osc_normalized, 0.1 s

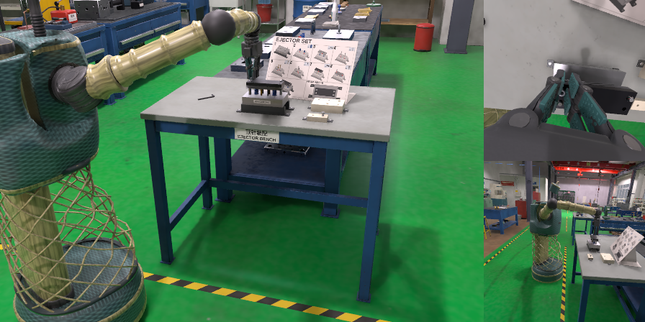R 847 -283 157, 5 2 -100, 32 -95 0, 11. Base. Camera -621 -1765 706, 62 66 -42, 72 -69 -3

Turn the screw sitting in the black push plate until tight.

[0.001, -0.015, 0.000, 0.005, -0.005, -0.303, 0.99, 0.000, 0.000, 0.000]
